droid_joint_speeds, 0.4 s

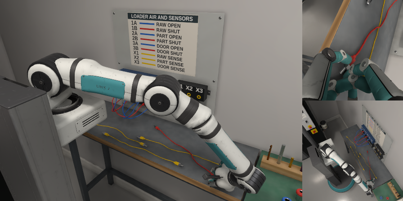R joints 69 91 49 -137 -74 104, 411 -455 899, 48 57 -67, 87 -40 28, 27, tips 0 -16 141, -14 4 120, 15 22 108, -12 17 147, 20 7 92. Torso joints 933. Base. Camera -322 -642 1646, 73 51 -46, 56 -83 -4

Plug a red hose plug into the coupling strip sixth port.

[0.00, -0.01, 0.01, 0.00, 0.00, 0.00, 0.83, 0.000, -0.005, 0.011, 0.000, 0.000, 0.000, 0.000, 0.000, 0.000, 0.000, 0.000, 0.000, 0.000, 0.000, 0.000, 0.000, 0.000, 0.000, 0.000]
